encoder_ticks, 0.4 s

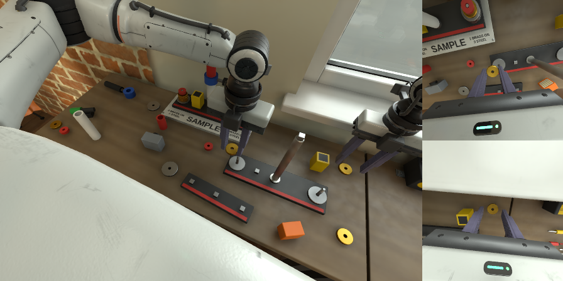R joints 86 30 -98 73 -91 79 -136, 553 -190 39, 0 0 -100, 0 -100 0, 53. L joints 94 33 -102 109 91 -81 75, 416 119 85, 0 1 -100, 1 -100 -1, 35. Torso joints 313. Base. Head 28 54. Camera 135 34 512, 52 28 -81, 47 -88 0
3023,2391,934,2884,1018,2950,496,53,3123,2429,892,3283,3078,1129,2901,35,313,0,0,2048,2366,2662

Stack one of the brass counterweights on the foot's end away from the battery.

3023,2391,934,2884,1018,2950,497,53,3111,2388,897,3268,3071,1135,2927,0,313,0,0,2048,2365,2662
